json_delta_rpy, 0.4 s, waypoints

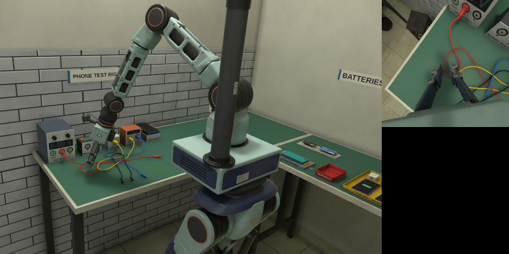R 503 266 51, 23 26 -94, 78 -62 1, 21. Base. Camera -620 714 657, 71 -61 -34, -63 -77 8

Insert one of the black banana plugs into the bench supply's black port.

{"arm": {"position": {"x": -31.2, "y": -28.2, "z": 4.0}, "rotation": {"roll": -0.4, "pitch": 0.6, "yaw": 25.0}}}
